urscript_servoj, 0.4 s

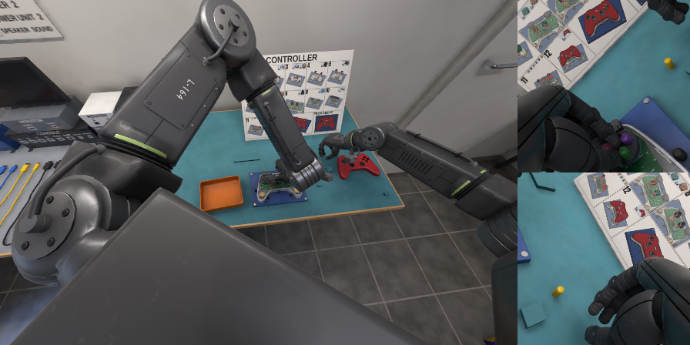R joints 77 24 -96 77 91 -40 -16, 570 2 52, 0 0 -100, 41 91 0, 9, tips 12 28 104, 20 50 105, 6 50 105, -8 33 56, -18 33 50. L joints 105 11 -135 120 61 -79 151, 426 91 51, -2 3 -100, -81 -58 0, 2, tips 12 -32 105, 20 -45 105, 5 -48 105, -8 -34 53, -18 -33 49. Torso joints 762. Base. Head 29 59. Camera 115 33 567, 45 25 -86, 48 -88 0
servoj([1.3470, 0.4105, -1.6819, 1.3448, 1.5798, -0.7028, -0.2763]) # right
rq_move(228) # right
set_thumb([0.012, 0.028, 0.104]) # right
set_index([0.020, 0.050, 0.105]) # right
set_middle([0.006, 0.050, 0.105]) # right
set_ring([-0.008, 0.033, 0.056]) # right
set_little([-0.018, 0.033, 0.050]) # right
servoj([1.8329, 0.1933, -2.3515, 2.0915, 1.0637, -1.3800, 2.6330]) # left
rq_move(248) # left
set_thumb([0.012, -0.032, 0.105]) # left
set_index([0.020, -0.045, 0.105]) # left
set_middle([0.005, -0.048, 0.105]) # left
set_ring([-0.008, -0.034, 0.053]) # left
set_little([-0.018, -0.033, 0.049]) # left
set_torso([0.762])
set_base([0.000, 0.000, 0.0000])
set_head([0.5023, 1.0235])

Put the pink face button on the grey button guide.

rq_move(226) # right
set_middle([0.006, 0.050, 0.106]) # right
servoj([1.8344, 0.1896, -2.3444, 2.0906, 1.0710, -1.3843, 2.6317]) # left
rq_move(255) # left
set_thumb([0.014, -0.034, 0.104]) # left
set_index([0.020, -0.044, 0.105]) # left
set_ring([-0.008, -0.034, 0.054]) # left
set_base([0.000, 0.000, -0.0004])
